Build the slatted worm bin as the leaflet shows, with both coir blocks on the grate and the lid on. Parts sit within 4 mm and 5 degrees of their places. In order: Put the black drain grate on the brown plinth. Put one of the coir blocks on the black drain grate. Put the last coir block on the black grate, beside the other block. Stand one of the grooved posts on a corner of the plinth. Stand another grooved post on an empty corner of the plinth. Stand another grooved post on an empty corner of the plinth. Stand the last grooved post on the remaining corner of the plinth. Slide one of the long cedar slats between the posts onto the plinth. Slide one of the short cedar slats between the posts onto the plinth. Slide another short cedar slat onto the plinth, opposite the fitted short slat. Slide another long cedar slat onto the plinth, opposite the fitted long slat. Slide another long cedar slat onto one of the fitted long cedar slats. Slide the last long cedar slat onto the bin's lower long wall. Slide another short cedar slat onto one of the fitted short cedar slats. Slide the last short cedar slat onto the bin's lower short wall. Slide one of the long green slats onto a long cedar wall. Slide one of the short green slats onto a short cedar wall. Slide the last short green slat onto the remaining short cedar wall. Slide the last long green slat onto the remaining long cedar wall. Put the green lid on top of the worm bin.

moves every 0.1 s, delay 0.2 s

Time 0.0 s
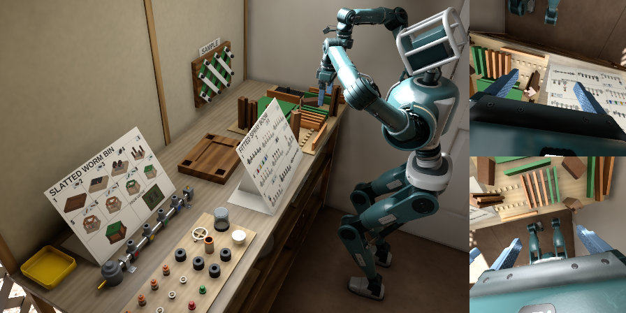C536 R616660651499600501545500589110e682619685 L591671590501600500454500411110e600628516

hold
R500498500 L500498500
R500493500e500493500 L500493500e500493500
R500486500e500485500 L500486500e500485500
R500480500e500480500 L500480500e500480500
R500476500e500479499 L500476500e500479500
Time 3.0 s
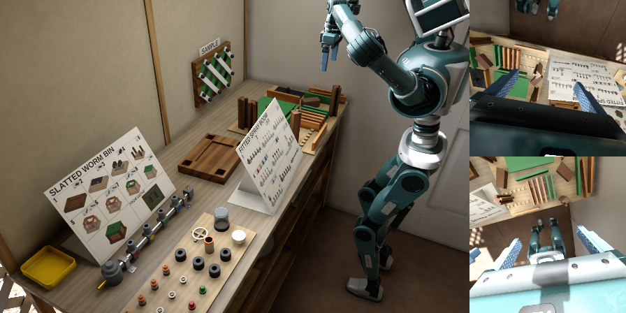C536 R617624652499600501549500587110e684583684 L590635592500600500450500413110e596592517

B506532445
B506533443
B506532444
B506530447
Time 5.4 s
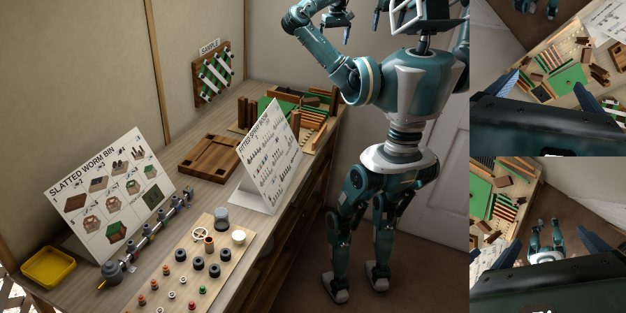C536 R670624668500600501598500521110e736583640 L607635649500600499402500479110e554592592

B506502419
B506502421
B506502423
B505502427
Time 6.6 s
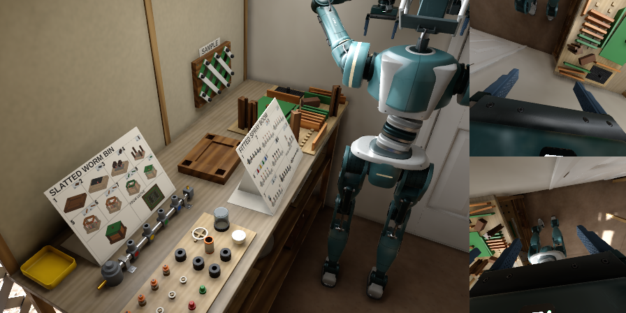C536 R727624653500600501592500461110e765583591 L665635674500600499408500540110e590592660

B501500488
hold
hold
hold
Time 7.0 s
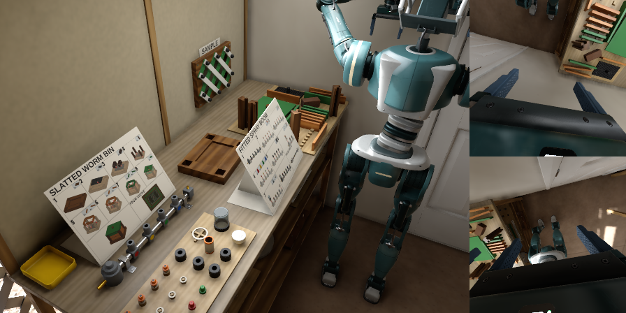C536 R732624650501600501590500456110e766583584 L670635675500600499411500545110e597592666

hold
hold
hold
hold
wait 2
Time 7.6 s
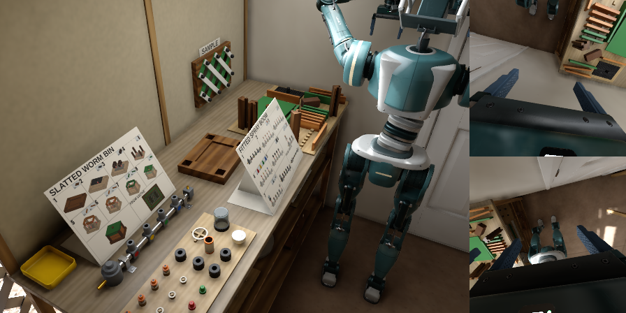C536 R732624650501600501590500456110e767583584 L670635675500600499411500545110e597592666

hold
L500499500500500500460
L500494500500500500460
L499490500500500500460
L498490501500499500460
L495494503500498500460
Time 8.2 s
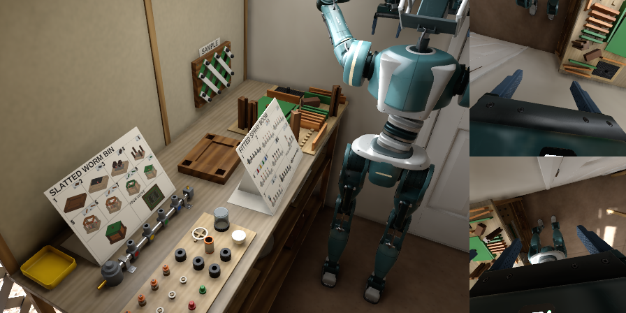C536 R732624650501600501590500456110e767583584 L670634675500600499411500545091e597592666

L487504509500494500460
L479514514500490500465
L472523519500488500500e475515500
L467528522500486500500e471518499
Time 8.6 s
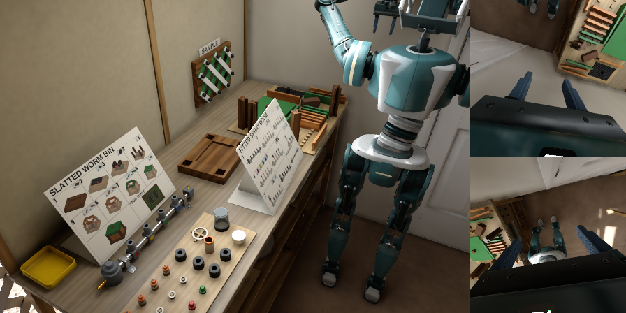C536 R732624650501600501590500456110e767583584 L666633677500600500408500539055e595593665

L465531522500485500500e470522498
L466532522500484500500e472524498
L466531523500484500500e474524497
L466531523500485501500e475524496
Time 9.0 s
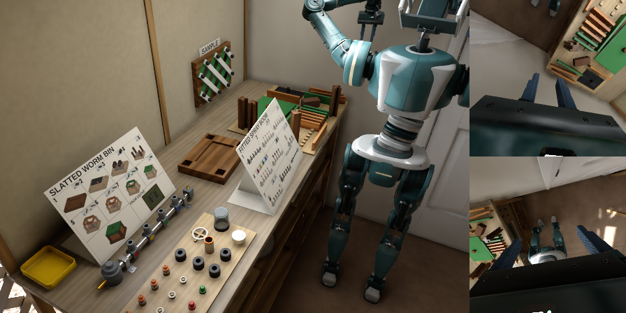C536 R732624650501600501590500456110e767583584 L652646686501600499402501518034e582601665

L466531522501485501500e477524495
L466531522501485500500e478523493
L466530522500485500500
L466531522500484500500
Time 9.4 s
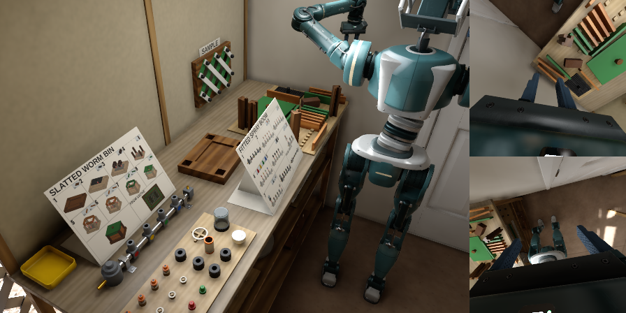C536 R732624650501600501590500456110e767583584 L637660696500600500400500495034e571612663

L465532522500485500500e485526494
L465531522500485501500e487524494
L466531523501484501500e489522494
L467530522501485500500e491520495
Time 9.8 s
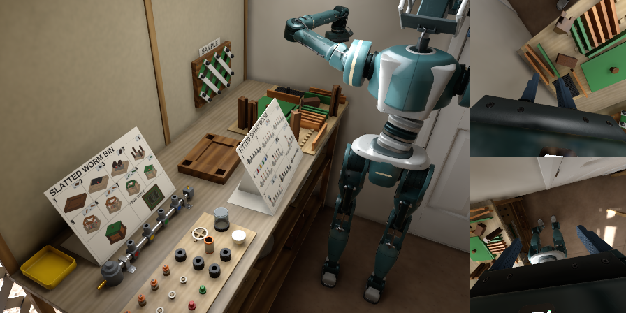C536 R732624650501600501590500456110e767583584 L622673706501600499404501472034e563622660

L466530522501485500500e493515495
L465532522501485500500e494512495
L466531522500485500500e497510498
L466531522500485501500
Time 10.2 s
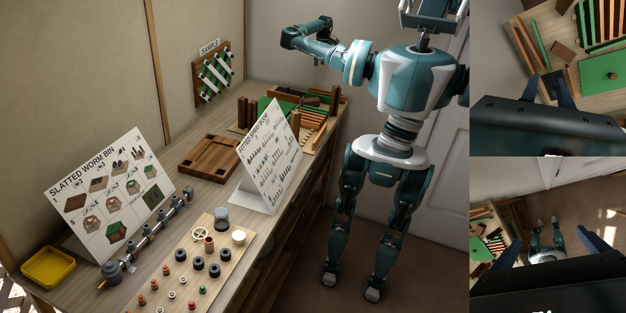C536 R732624650501600501590500456110e767583584 L607687716501600500414501450034e559631657

L466530523501485501500
L466531523501485500500
L466531522501485500500
L466531522501485500500
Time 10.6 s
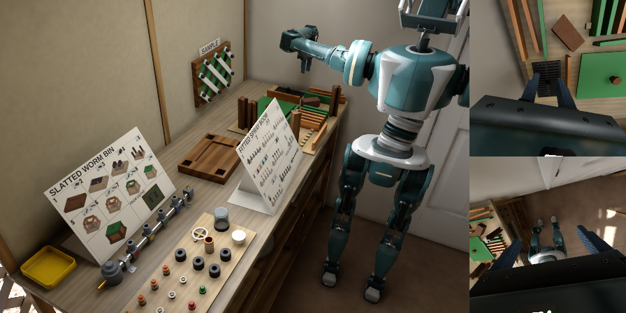C536 R732624650501600501590500456110e767583584 L591701726500600500428500431034e559634658

L469531521500486500500
L472530519500487500500
L481524513501491501500
L491518507501496501500
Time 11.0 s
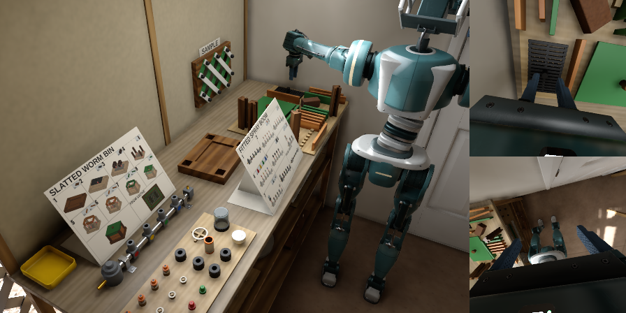C536 R732624650501600501590500456110e767583584 L577715735501600500445500417034e564636663

L498514503
L500511501
L500509500
L500508500
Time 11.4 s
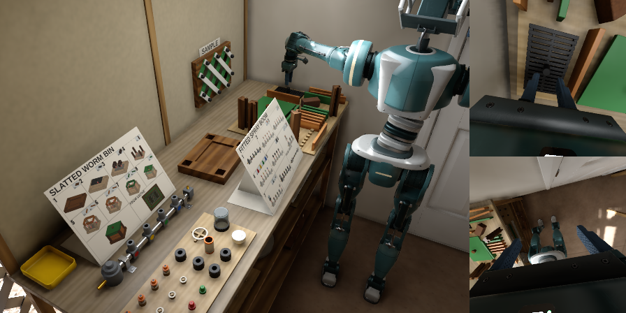C536 R732624650501600501590500456110e767583584 L573723737500600500450500413034e569640667

L501506500
L501503500
hold
hold
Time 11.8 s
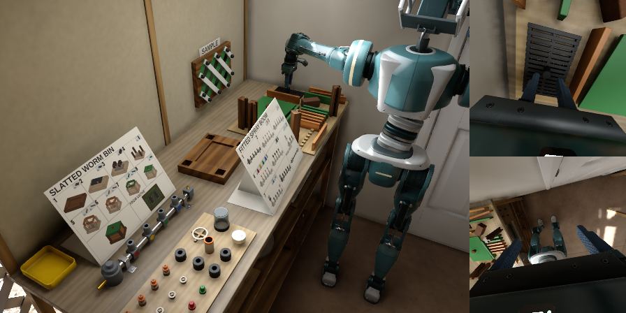C536 R732624650501600501590500456110e767583584 L573726737500600500450500413034e569641668

L502500501500499499500
L504501501
L503504501
L501508500
L500513500
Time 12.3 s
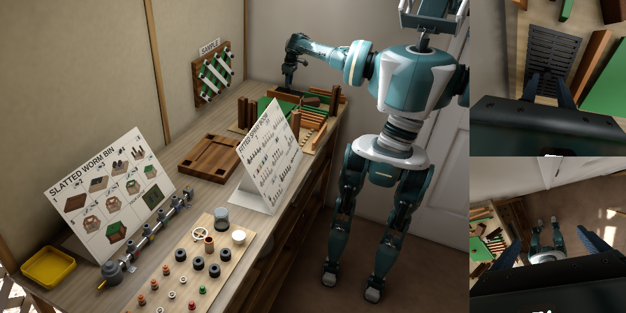C536 R732624650501600501590500456110e767583584 L574726738501600500451501413034e570641668

L500516500
L500516500
L500515500
L500510500
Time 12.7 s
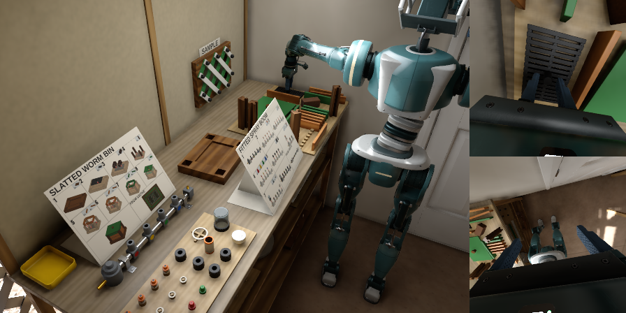C536 R732624650501600501590500456110e767583584 L574731738501600500451501413034e572644670

L500506500
hold
hold
L500500500500500500466
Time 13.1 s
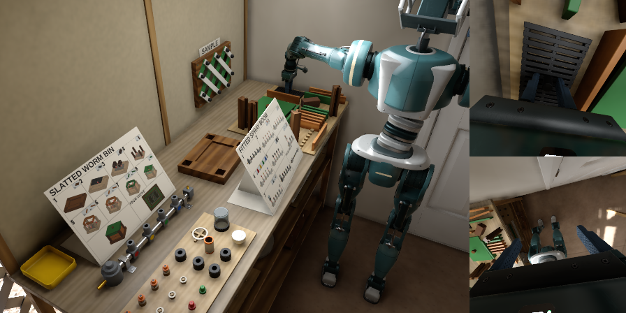C536 R732624650501600501590500456110e767583584 L574736738501600500451501413034e573646671

hold
hold
hold
hold
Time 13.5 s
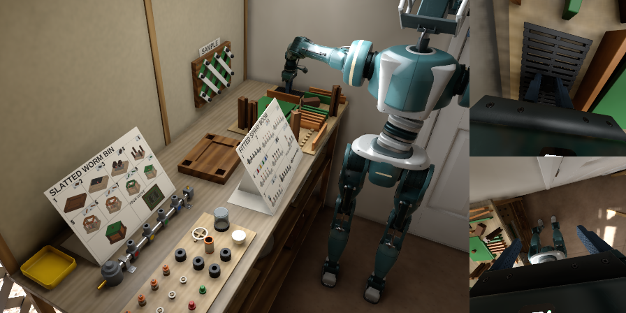C536 R732624650501600501590500456110e767583584 L574736738501600500451501413022e573646671

hold
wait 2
L500490500
L500478500
L499467499
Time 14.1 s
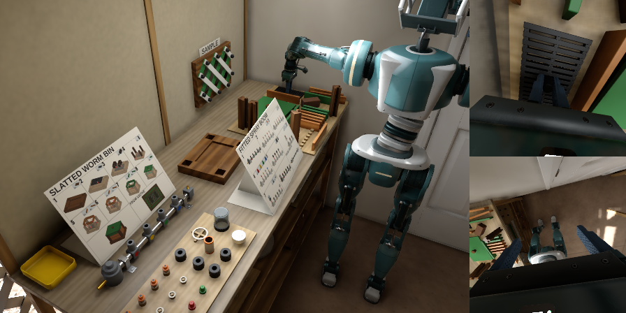C536 R732624650501600501590500456110e767583584 L574736737501600500451500413017e573646671

L499461498
L499458498
L500459499
L500459499
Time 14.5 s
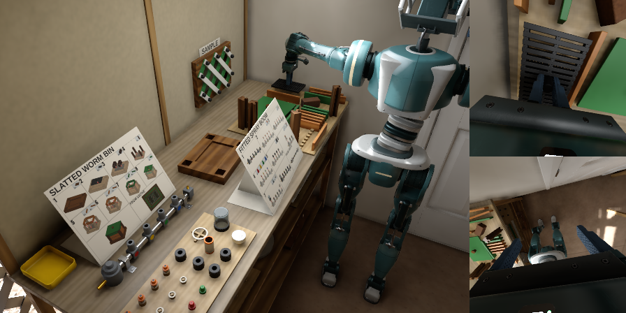C536 R732624650501600501590500456110e767583584 L574721737501600501451501413017e568640667

L500458499
L499459498
L499460499
L499466499
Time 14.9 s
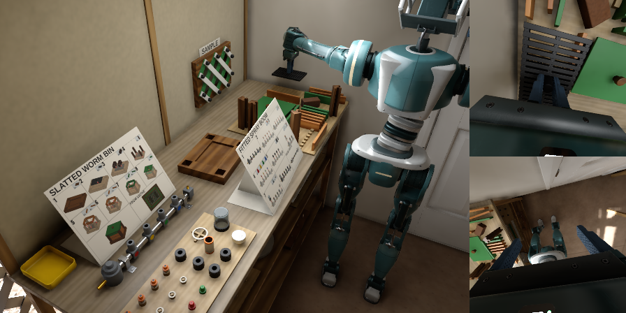C536 R732624650501600501590500456110e766583585 L574703737501600501450501413017e564636663

L500473499
L501485500
hold
L500500500
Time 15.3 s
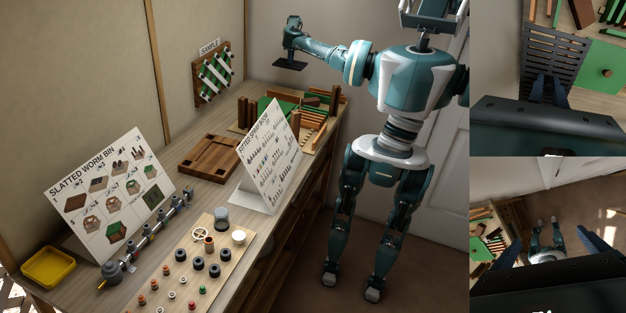C536 R732624650501600501590500456110e766583585 L573689736501600501450501413017e563633661

hold
B499500501
L500499500 B495501509
B488503523
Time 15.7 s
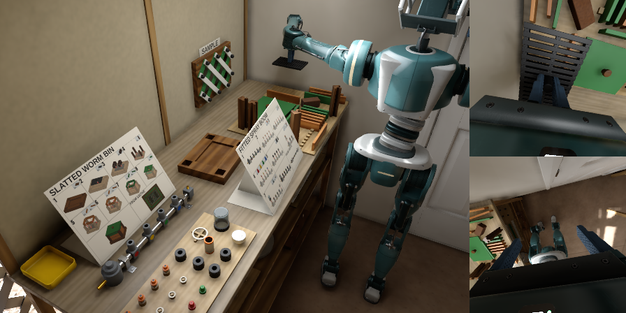C536 R732624650501600501590500456110e767583584 L573689736501600500450501413017e563633661

B480504539
B472505553
B467506562
B465507567
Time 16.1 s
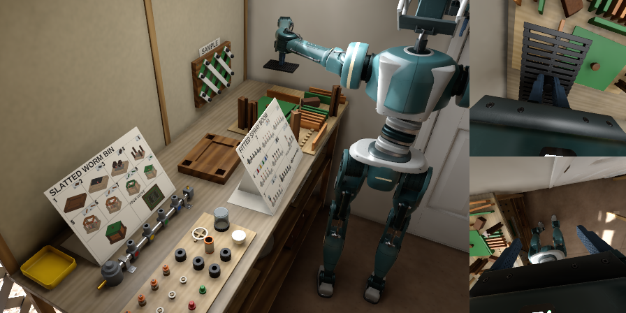C536 R721624651500600501593500463110e762583587 L556689723500600500458500409017e554633651

B464507568
B466506563
B471505555
B478504543
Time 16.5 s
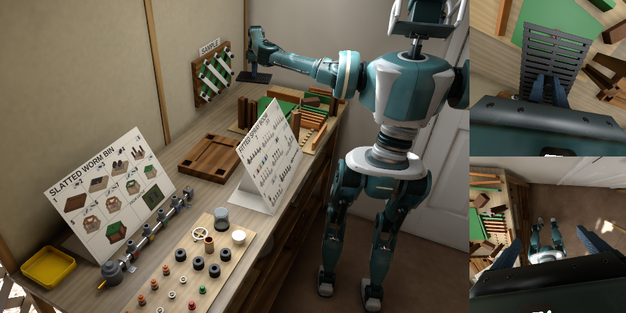C536 R694624648501600501599500483110e748583594 L518689685501600501477501403017e532633615

B486503528
B494501513
hold
hold
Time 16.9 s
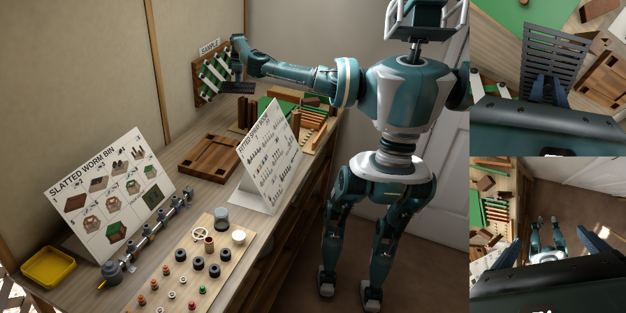C536 R680624643501600501600500495110e739583596 L501689659501600501489501401017e521633588

hold
hold
hold
hold
